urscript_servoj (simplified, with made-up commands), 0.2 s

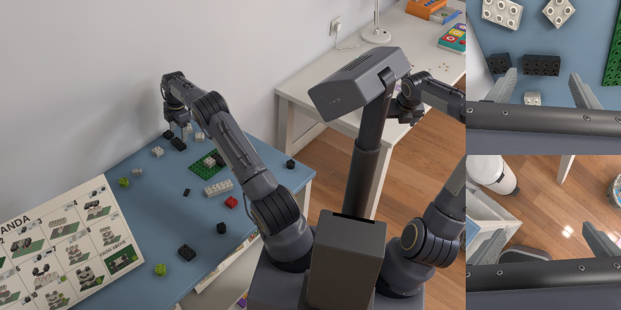R joints -11 21 16 96 -32 53 20, 509 -81 219, 37 13 -92, 33 -95 -1, 110. L joints 44 45 -4 45 -14 75 -81, 439 663 65, -4 3 -100, -59 -81 0, 74. Torso joints 412. Base. Camera -766 27 1193, 69 24 -68, 30 -95 -3
right: servoj([-0.1923, 0.3714, 0.2843, 1.6702, -0.5619, 0.9221, 0.3495])
right: rq_move(1)
left: servoj([0.7716, 0.7908, -0.0695, 0.7850, -0.2430, 1.3148, -1.4072])
left: rq_move(84)
set_torso([0.412])
set_base([0.000, 0.000, 0.0000])

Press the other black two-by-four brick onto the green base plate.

left: servoj([0.8122, 0.8137, -0.0536, 0.7521, -0.2018, 1.3184, -1.4065])
set_base([0.000, 0.000, -0.0002])
